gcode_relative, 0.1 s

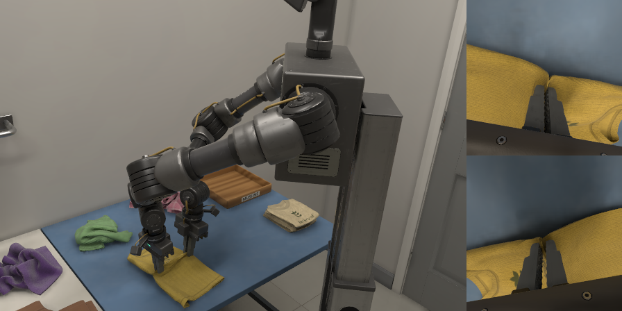R 391 -51 844, 8 7 -99, -81 59 -3, 7. L 463 47 844, -5 -9 -99, 80 -59 2, 3. Base. Camera 135 1158 1755, 9 -91 -41, -99 -12 4

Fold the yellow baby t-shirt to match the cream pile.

T1 G91 G1 X-0.1 Y-1.1 Z7.5 A0.0 B0.0 C0.0 S7.6
T2 G91 G1 X-0.5 Y-0.4 Z7.0 A-0.5 B-0.4 C0.5 S1.2
